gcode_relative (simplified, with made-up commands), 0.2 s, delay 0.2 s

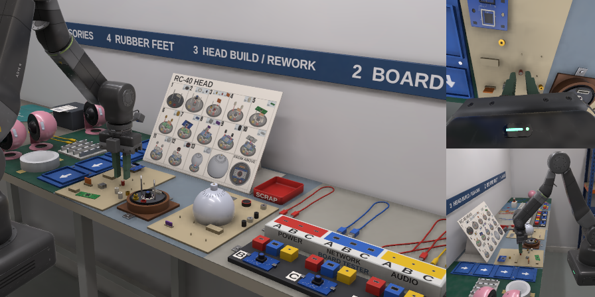R 475 -85 42, 0 0 -100, 6 -100 0, 20. Base. Camera -630 -959 596, 84 43 -33, 45 -89 1

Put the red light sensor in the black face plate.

G91 G1 X0.0 Y0.1 Z-9.2
